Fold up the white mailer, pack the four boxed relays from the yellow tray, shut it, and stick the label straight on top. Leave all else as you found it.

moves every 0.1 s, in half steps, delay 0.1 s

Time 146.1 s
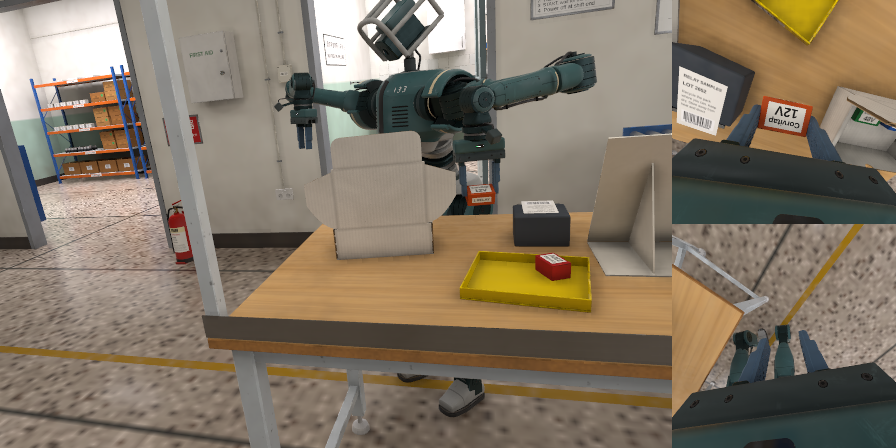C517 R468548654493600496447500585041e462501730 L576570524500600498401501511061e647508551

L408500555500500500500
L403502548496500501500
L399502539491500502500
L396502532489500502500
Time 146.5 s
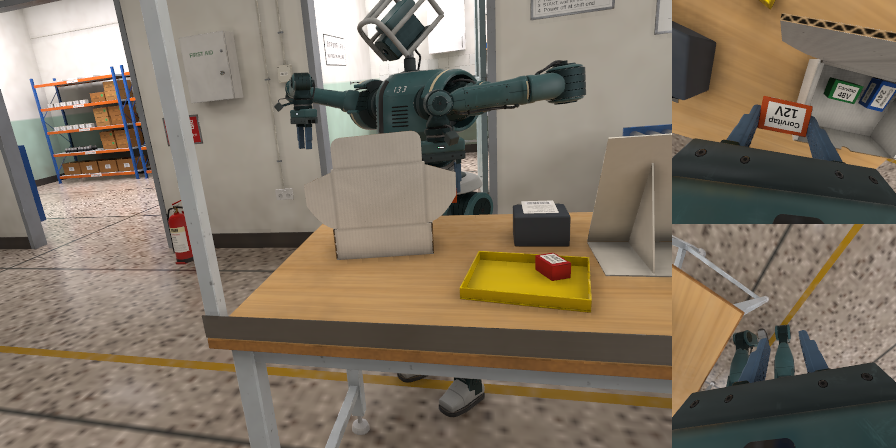C517 R468548654493600496447500585041e462501730 L556570535500600497401501511061e634513535

L395504526485500503500
L394506522481500502500e368544447
L394506520477502504500e363538463
L393506518473502505500e358532478
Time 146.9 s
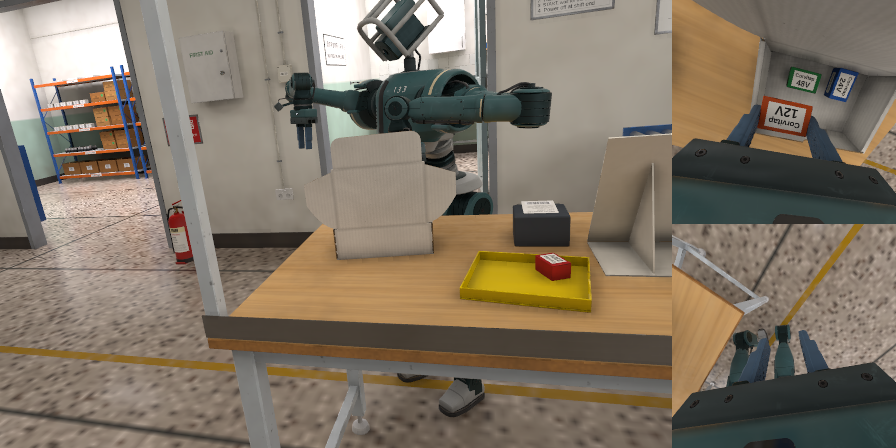C517 R468548654493600496447500585041e462501730 L537571540499599488401501511061e607523521

L397514516471500504500
L412536513473500505500
L433560507479502504500
L463586503487502504500
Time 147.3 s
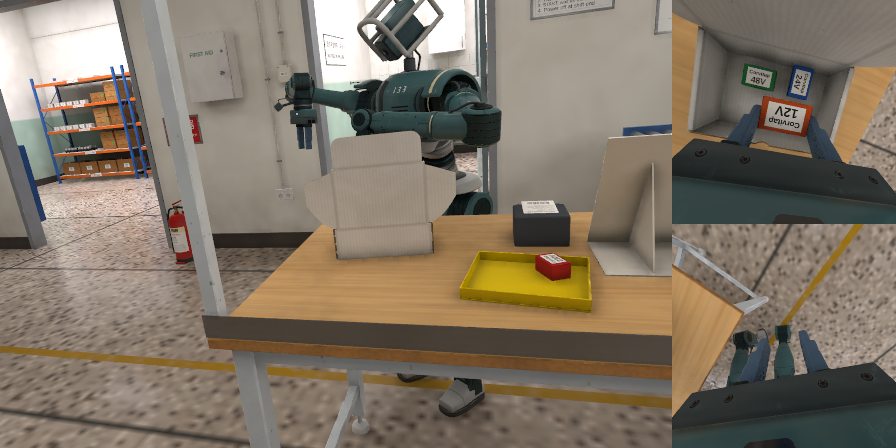C517 R468548654493600496447500585041e462501730 L513577543497594466401501511061e579530519

L488596500
L501578494
L504548493
L501528494
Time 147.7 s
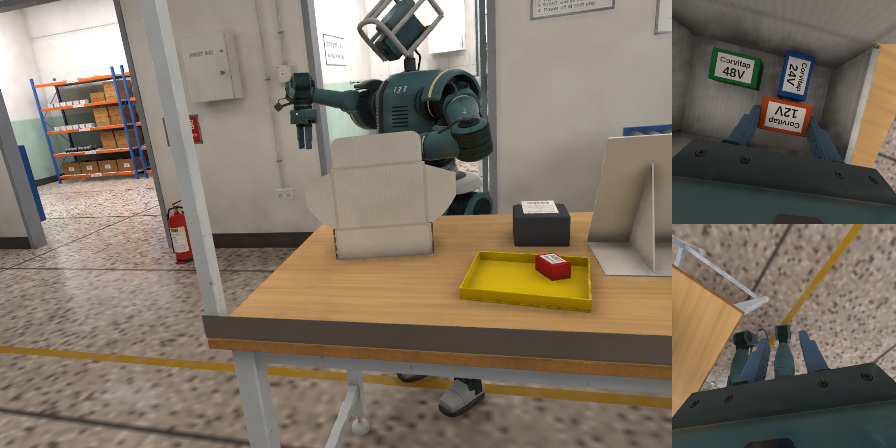C517 R468548654493600496447500585041e462501730 L510593542496593462401500511061e574538521

L502518498
L502508500
L500502500
hold
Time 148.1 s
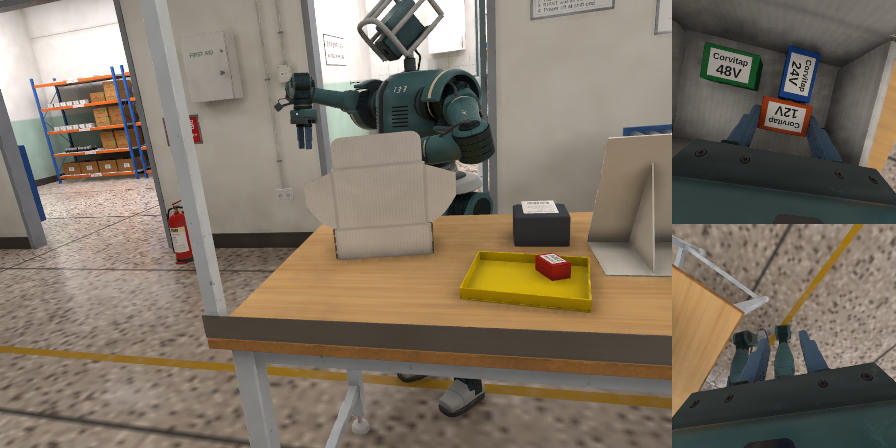C517 R468548654493600496447500585041e462501730 L510597542495593463401500512061e575539521

hold
L500500500500500500512
L500498500
hold
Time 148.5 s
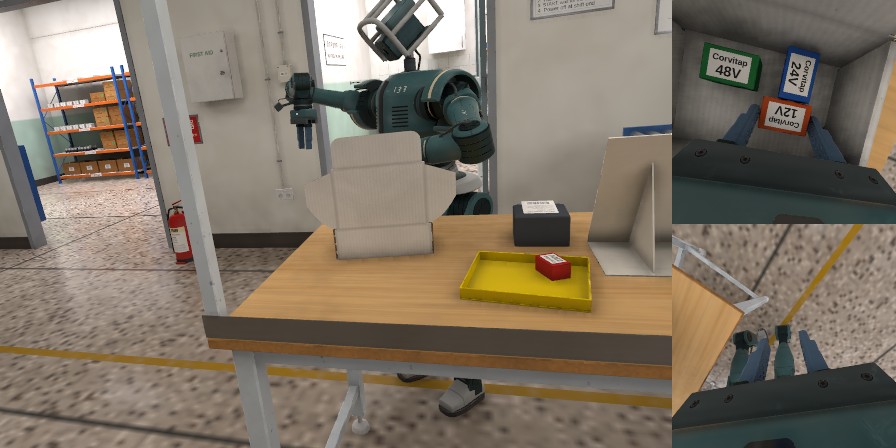C517 R468548654493600496447500585041e462501730 L510597542496593463401500512072e575539521

hold
L502492500
L502454502
L502414502
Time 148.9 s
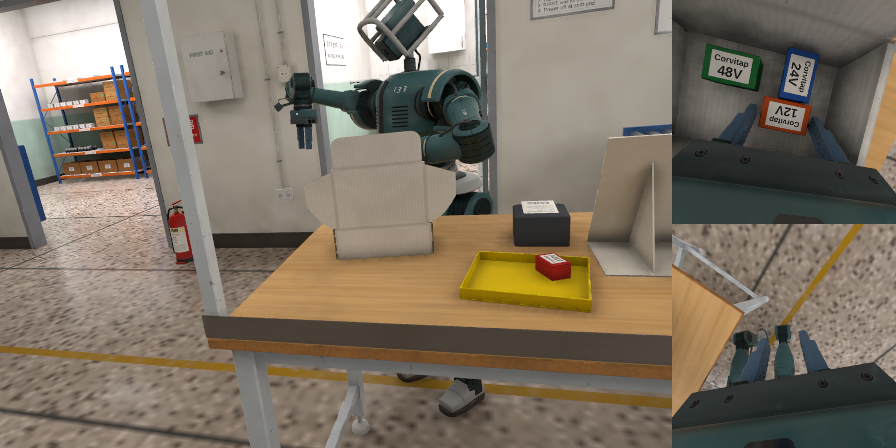C517 R468548654493600496447500585041e462501730 L511595542496593463401500512073e575539521

L510398500504500499500
L527406497509500498500
L558438493519500496500
L590470487529498496500
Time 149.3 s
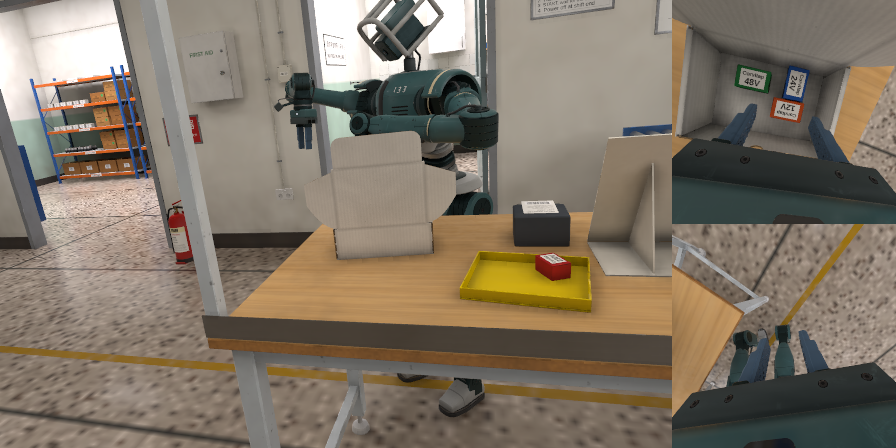C517 R468548654493600496447500585041e462501730 L514575542496594467401500512073e577531519

L607488484533498496500
L607492482529500496500
L605494482525500495500
L606496480519500496500
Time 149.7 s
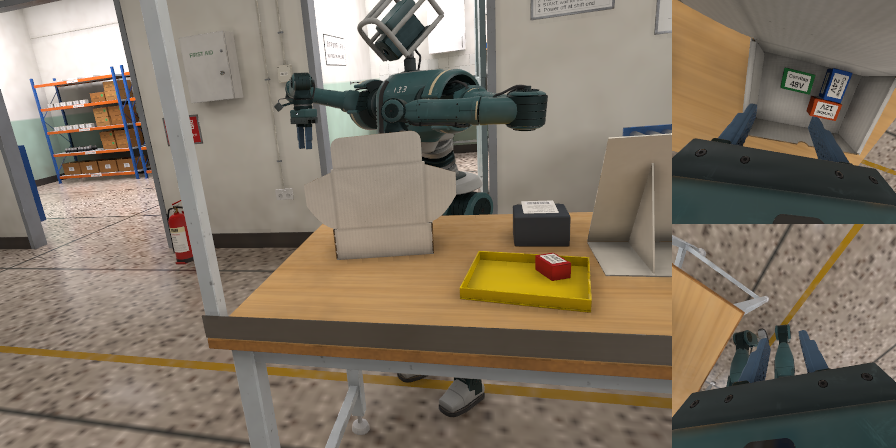C517 R468548654493600496447500585041e462501730 L537572539499599488401500512073e605524521

L607498476515498499500
L605500472511498498500
L603500463504496499500e600460581
L600502457e584472582
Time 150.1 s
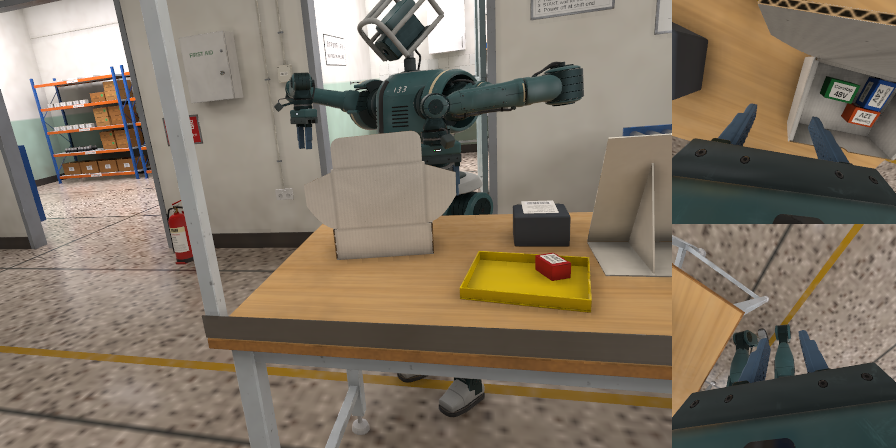C517 R468548654493600496447500585041e462501730 L559572533500600498401500511073e631514534

L596502448496494499500
L591504441492492498500
L583508431490492498500
L569510420490490500495
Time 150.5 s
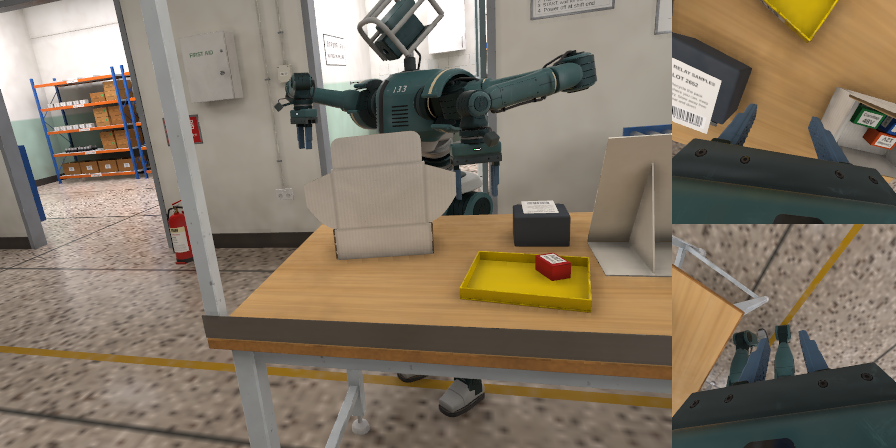C517 R468548654493600496447500585041e462501730 L579572522500600494400500506073e647507551

L551514408490490500500e505502507
L534518399488490498497e493510484
L525518395488490498500e481510470
L521518394488490500496e476510465
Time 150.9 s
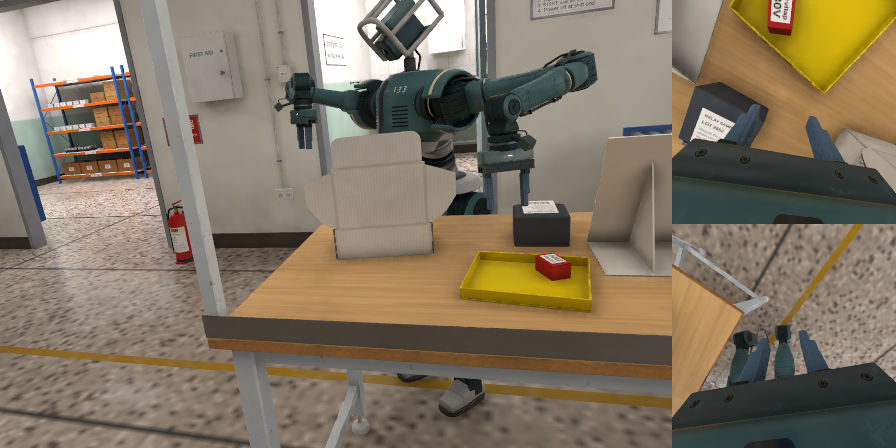C517 R468548654493600496447500585041e462501730 L590576502501599487400501499065e649507554

L519518394486490499500e473512462
L519520394486490499497e473518462
L519520394488490500500
L516516399488490500500
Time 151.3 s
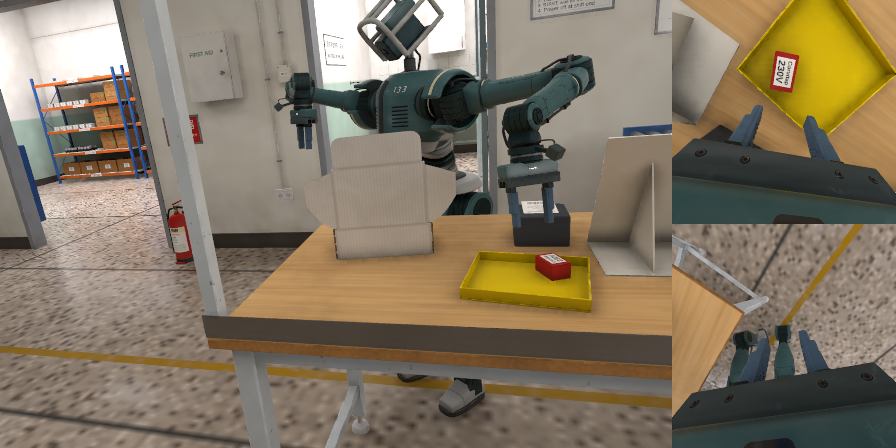C517 R468548654493600495447500585041e462501730 L595580480502598479400500491058e644510546

L508510438
L500504478496498499500
hold
hold
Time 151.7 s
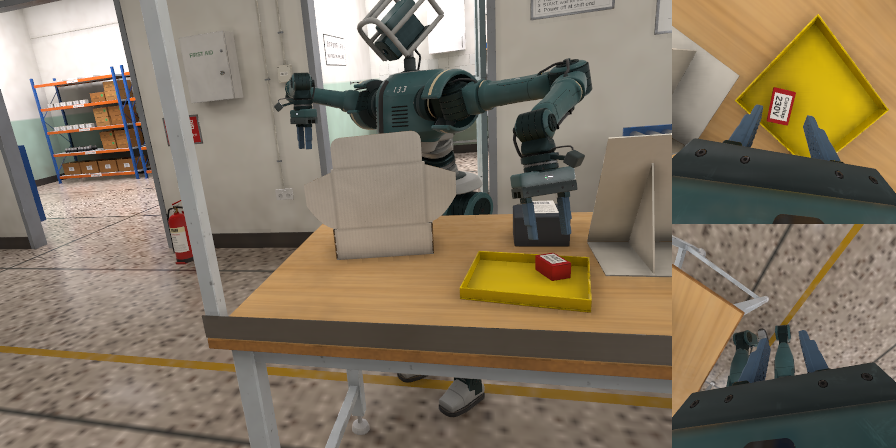C517 R468548654493600496447500585041e462501730 L597581469504597475401501488058e639512541

hold
hold
L502534498
L505566497
L505572497
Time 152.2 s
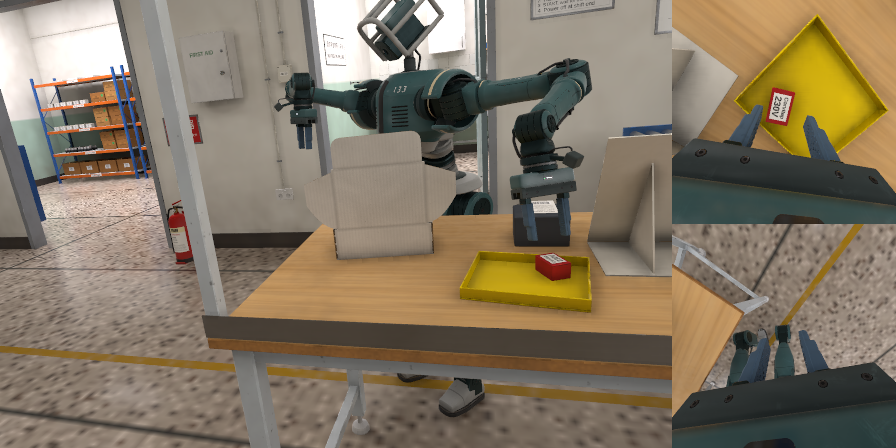C517 R468548654493600496447500585041e462501730 L597584469504597474401500488058e639512540

L502554500
L500534502
L500518500
hold
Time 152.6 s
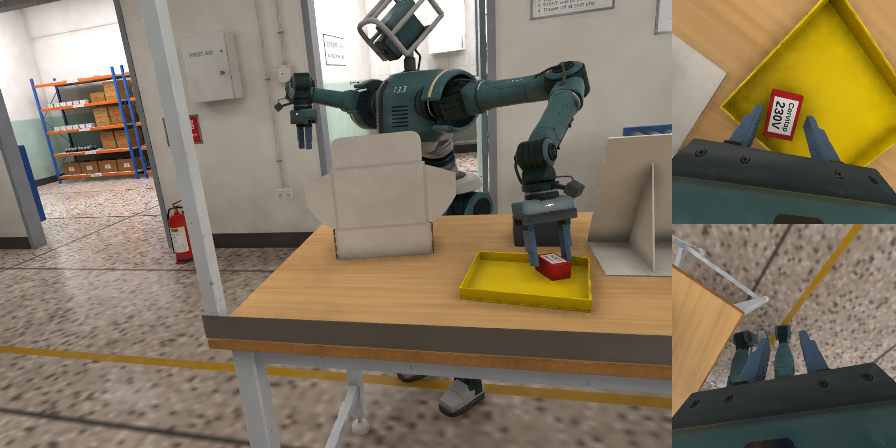C517 R468548654493600496447500585041e462501730 L597596468504597475401501487058e636513537

L500502500
L500500500500500500460
L500500500500500500460
L500500500500500500460
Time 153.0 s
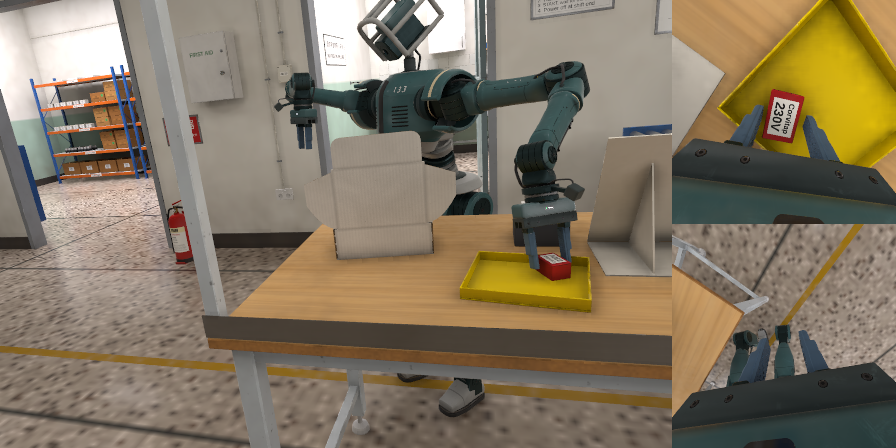C517 R468548654493600496447500585041e462501730 L597597468504597474401500488052e636513537

L500500500500500500460
L500500500500500500490
L500500500500500500490
L500500500500500500490
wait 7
L502500500
hold
hold
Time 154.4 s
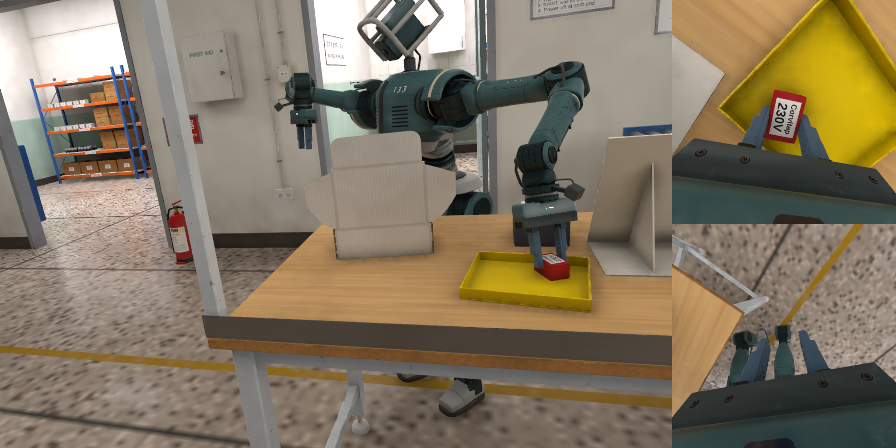C517 R468548654493600496447500585041e462501730 L597597468504597474401500487039e636513537

hold
L499456506e517498516
L497416518502502500500
L493412547506506501500
L486434579510510502500
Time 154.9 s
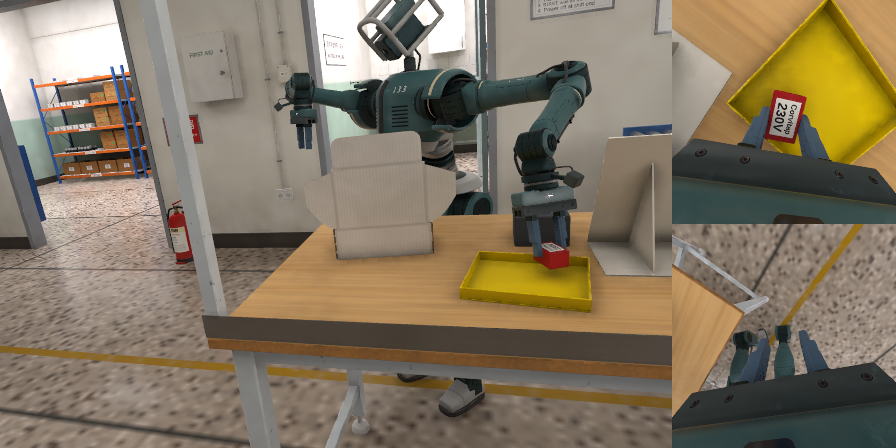C517 R468548653493600496447500585041e462501730 L597588470503597475401500488039e639512540

L485448595512512500500
L484456601512514500500e534484545
L480462604514514501500e529492540
L473468605516512501500e522494533
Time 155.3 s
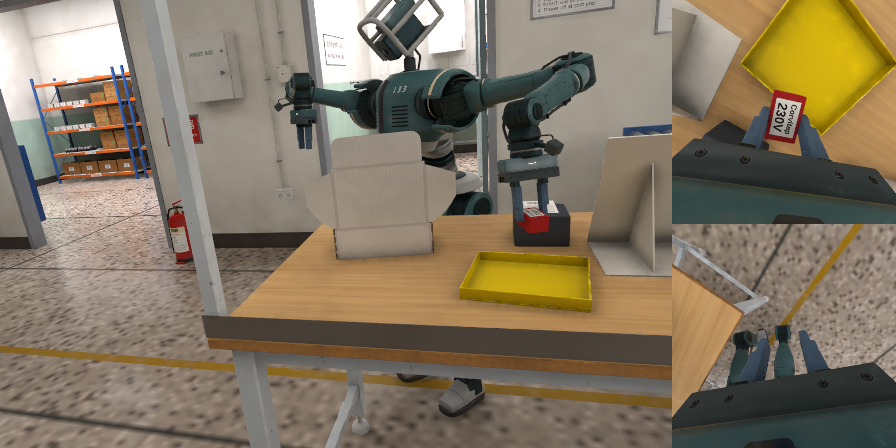C517 R468548654493600496447500585041e462501730 L594576488501598481400500497039e646508550

L467476604516512499500e516492523
L463484605516512499500e507494514
L454488601516512499500e500498500
L445490595515510499500e491504484
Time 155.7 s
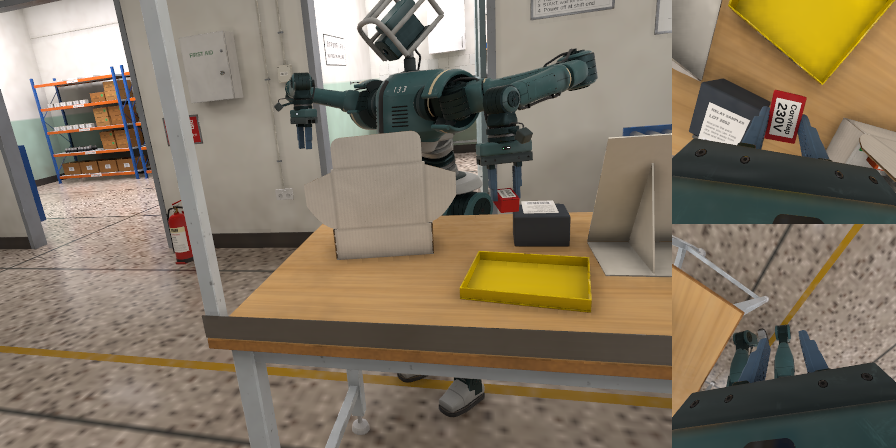C517 R468548654493600496447500585041e462501730 L588571510500600492400501506039e650506555

L428494586510506500500
L414496573506502501500
L406498563
L404498554498502500500
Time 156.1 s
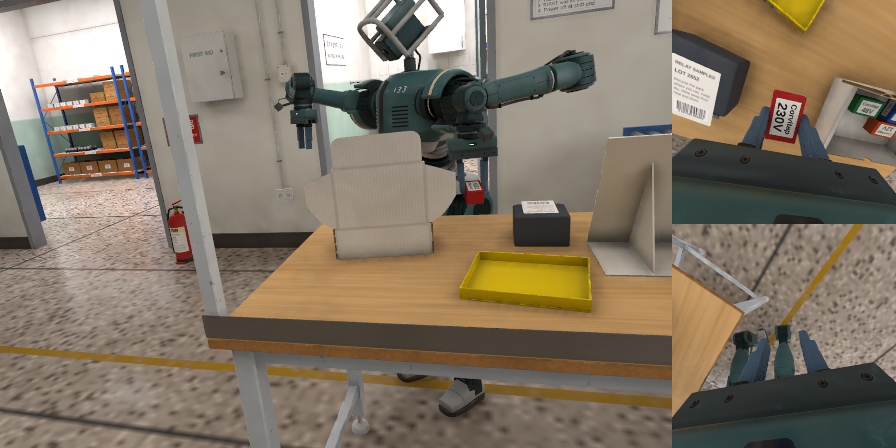C517 R468548654493600496447500585041e462501730 L573569528500600499401500511039e645508548

L399504545491502502500
L397510537485500503500
L394514530477500504500
L397520525473500505500
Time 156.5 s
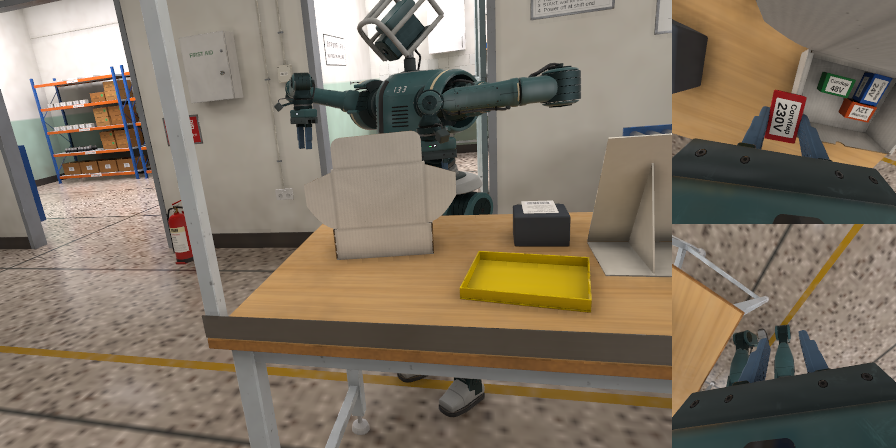C517 R468548654493600496447500585041e462501730 L552570538500600493401501511039e626516530

L411538519475500505500
L430562515481500504500e402546479
L460586506
L486596499
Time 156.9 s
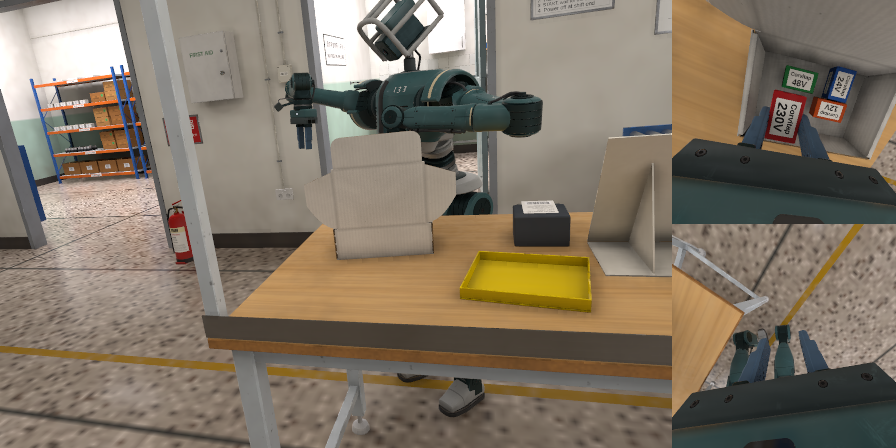C517 R468548654493600496447500585041e462501730 L533578542498597476401501511039e600528520

L501578494
L504550493
L501528494
L502518498
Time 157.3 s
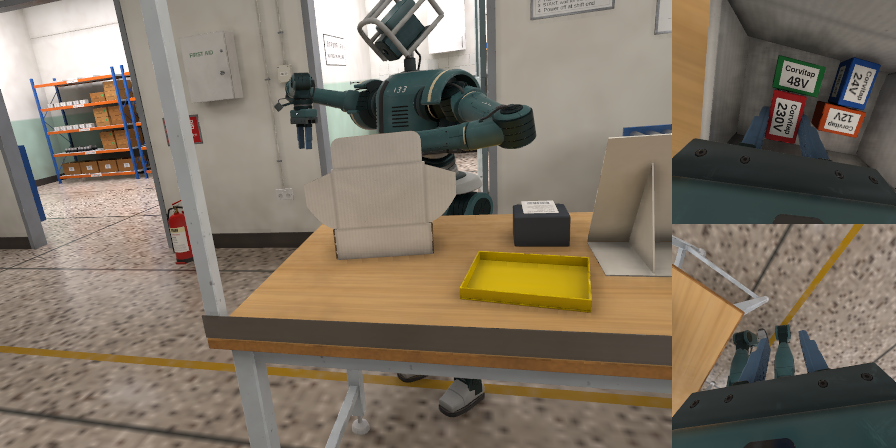C517 R468548654493600496447500585041e462501730 L531594541497597475401500511039e598533520

hold
hold
L500500500498500500500
hold
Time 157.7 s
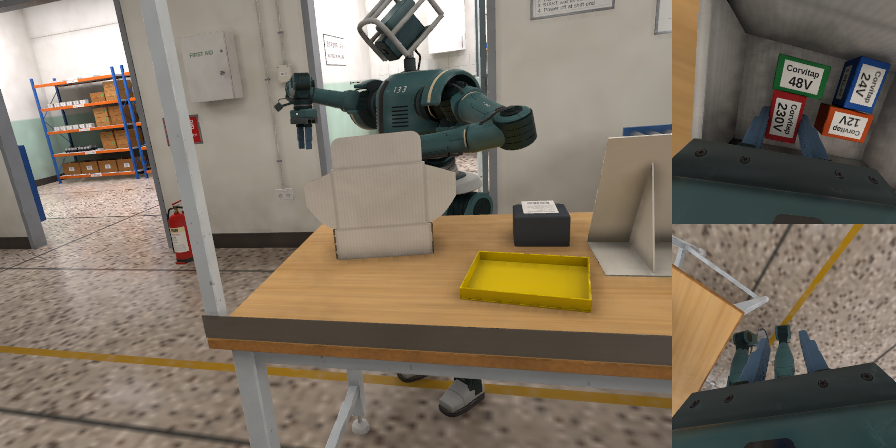C517 R468548654493600496447500585041e462501730 L531597541497597475401500511039e599533521

hold
L500498500500500500512
L500490500
L500452500
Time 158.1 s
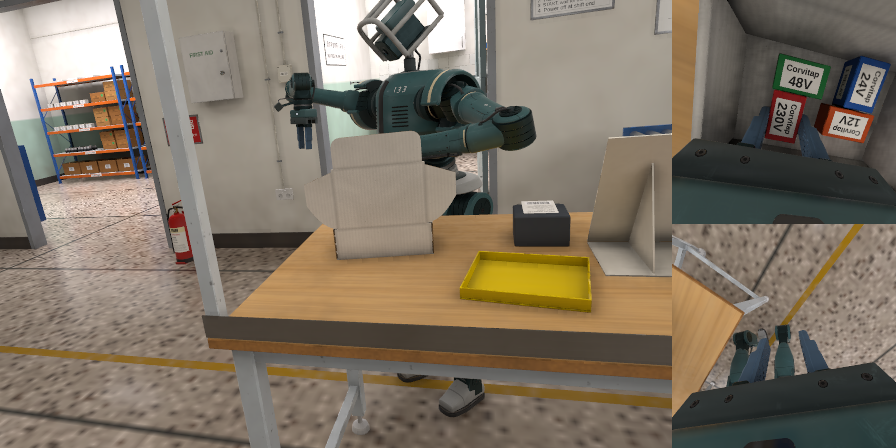C517 R468548654493600496447500585041e462501730 L531597541497597474401500511044e598534520

L500412502500498500497
L506392501502492500500
L514394501504480501491
L529410498507460504500
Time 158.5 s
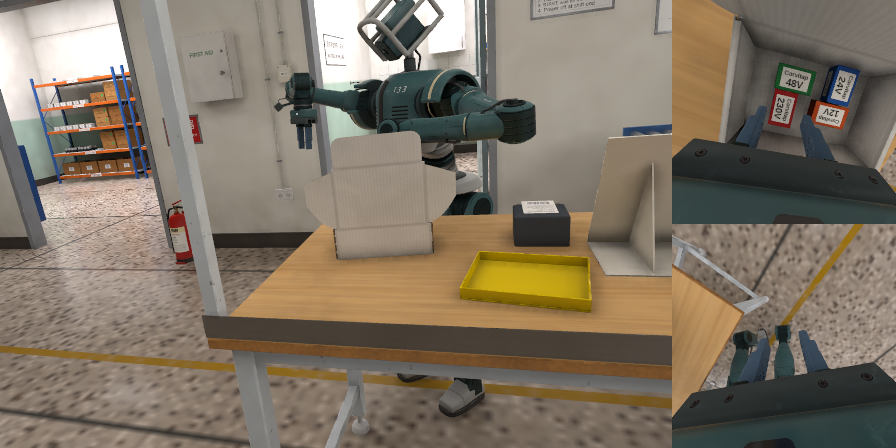C517 R468548654493600496447500585041e462501730 L531581541497597474400500509048e599529520

L542428494511442506492
L555440488513434507500
L562442486515432507497
L574444478513436505500
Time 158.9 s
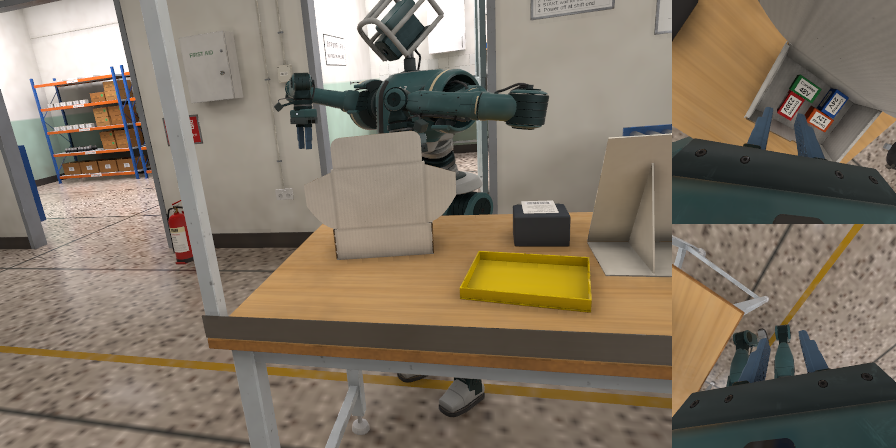C517 R468548654493600496447500585041e462501730 L540564540501598481404496472032e607523521

L583444470513440505500
L589448464511444506500
L591452461509450504500e599480566
L590462457509454504500e586488570
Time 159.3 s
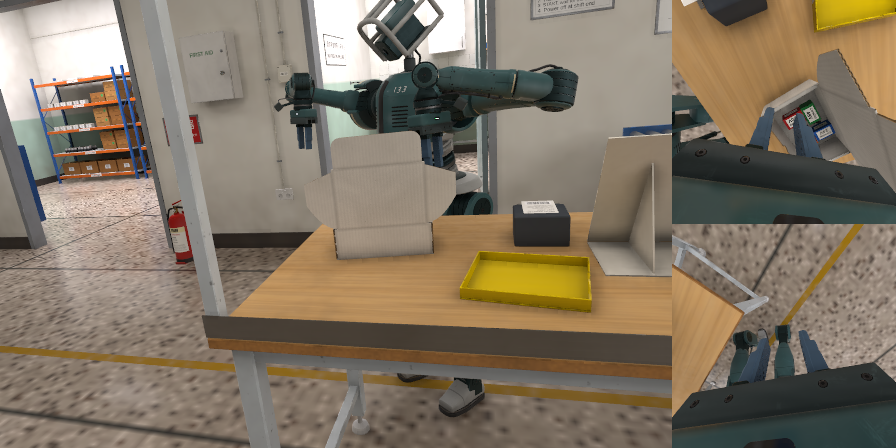C517 R468548654493600496447500585041e462501730 L557552535502600492426496432028e628515531

L587476450509456504500e573476574
L573508439508466502500e559470565
L555540429504478501500e533480541
L535566425502488500500e513492517
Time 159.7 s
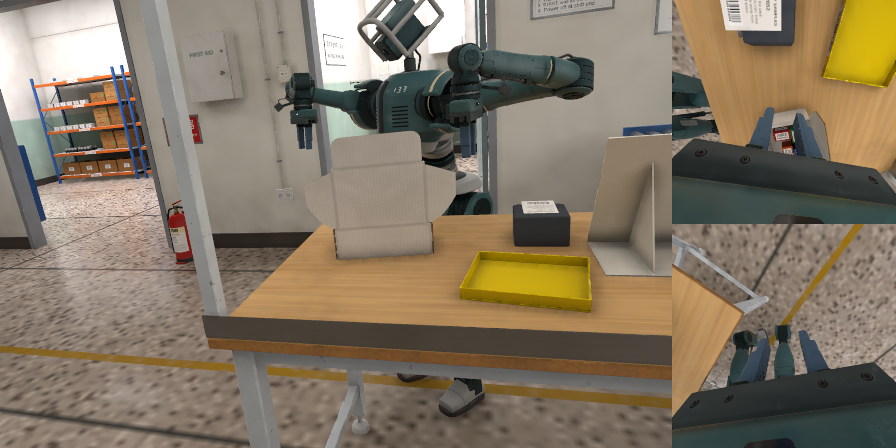C517 R468548654493600496447500585041e462501730 L575548524500600499451500413028e644510546

L521580427e498498498
L514586429e491506486
L512586429
L512588429
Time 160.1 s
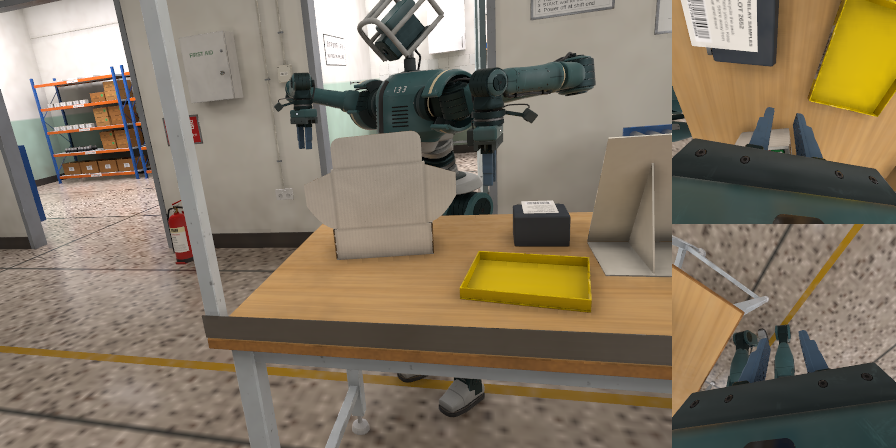C517 R468548654493600496447500585041e462501730 L581563509500600501456501410028e645510547

L512588429
L512588429
L511582435
L506552458
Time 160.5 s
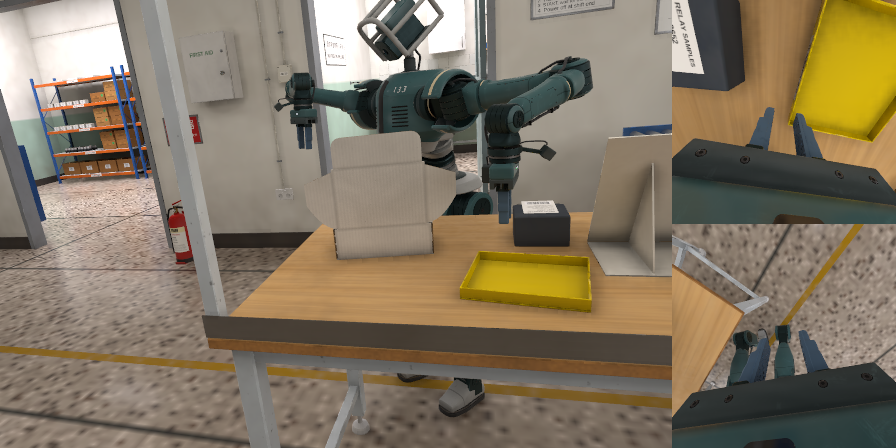C517 R468548654493600495447500585041e462501730 L584582493500600501456501410028e639511541

hold
L496502499
hold
hold
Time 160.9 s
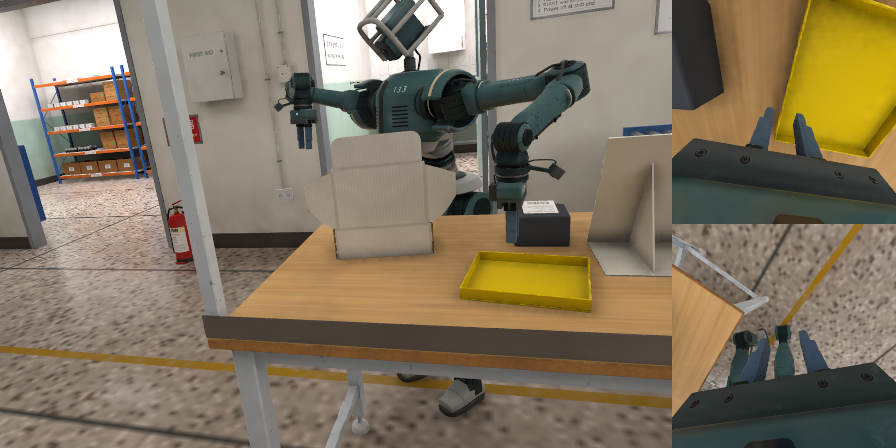C517 R468548654493600496447500585041e462501730 L585588488500600500455500410028e637512538

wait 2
L498500502
hold
L498500500
hold
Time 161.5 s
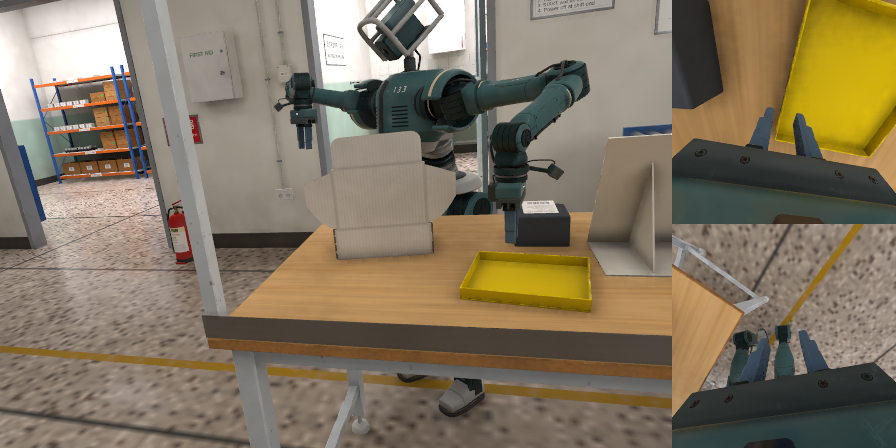C517 R468548654493600496447500585041e462501730 L585588488500600500455500411028e637512538

hold
L500528500
L498554500
L498558500
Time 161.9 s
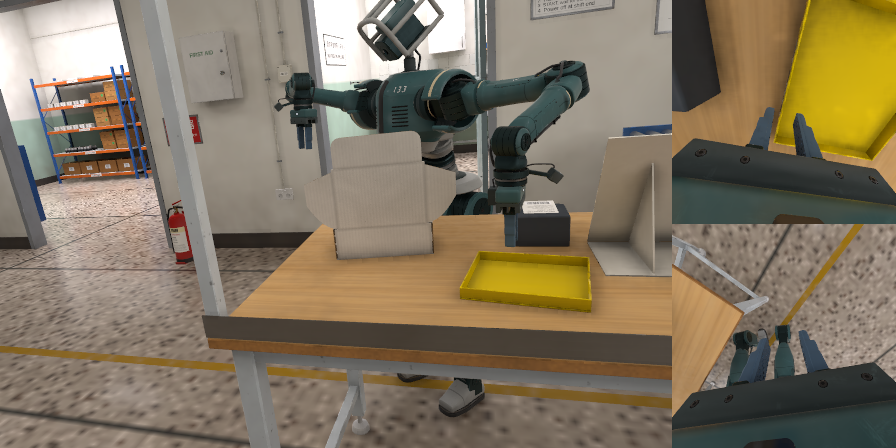C517 R468548654493600496447500585041e462501730 L585592488500600500455500411028e636513538

L500544500
L502524500
hold
hold
